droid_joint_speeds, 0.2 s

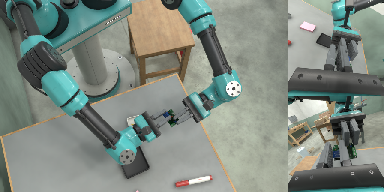R joints 1 62 67 80 79 60, 734 -21 135, 5 99 9, 99 -4 -15, 18. L joints -3 65 50 64 80 -100, 774 4 146, -8 -99 -14, -98 5 20, 8. Camera 1000 -296 1147, -34 23 -91, 59 81 -1

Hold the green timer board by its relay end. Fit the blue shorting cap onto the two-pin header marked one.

[0.00, 0.00, 0.00, 0.00, 0.00, 0.00, 1.00, 0.00, 0.00, 0.00, 0.00, 0.00, 0.00, 0.81]
